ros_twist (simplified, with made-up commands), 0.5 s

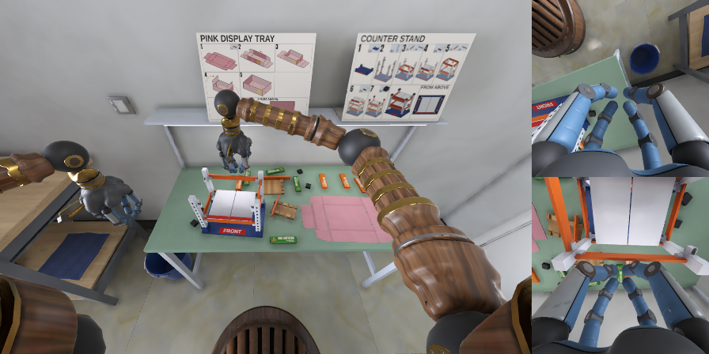R 678 123 244, 4 -1 -100, 73 68 3, 18, tips 0 -19 179, 19 0 178, 0 19 179, -19 1 179. L 474 521 187, 0 0 -100, -42 91 0, 22, tips 0 21 179, 21 0 178, 0 -20 179, -21 0 179. Base. Head 0 46. Camera 116 5 765, 69 0 -72, 0 -100 0

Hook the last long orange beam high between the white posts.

right_twist: {linear: {x: 0.142, y: -0.186, z: -0.103}, angular: {x: 0.05, y: -0.37, z: 0.22}}
right_gripper: {position: 0.020}
right_thumb: {thumb_x: 0.000, thumb_y: -0.002, thumb_z: 0.000}
right_index: {index_x: 0.000, index_y: 0.000, index_z: 0.000}
right_middle: {middle_x: 0.002, middle_y: 0.003, middle_z: 0.001}
right_ring: {ring_x: 0.000, ring_y: -0.002, ring_z: 0.000}
left_twist: {linear: {x: 0.000, y: -0.001, z: 0.000}, angular: {x: 0.00, y: 0.00, z: 0.00}}
left_gripper: {position: 0.022}
left_thumb: {thumb_x: 0.000, thumb_y: 0.000, thumb_z: 0.000}
left_index: {index_x: 0.000, index_y: 0.000, index_z: 0.000}
left_middle: {middle_x: 0.000, middle_y: 0.000, middle_z: 0.000}
left_ring: {ring_x: 0.000, ring_y: 0.000, ring_z: 0.000}
cmd_vel: {linear: {x: 0.000, y: 0.000}, angular: {z: 0.000}}
head: {pan: 0.00, tilt: 0.00}
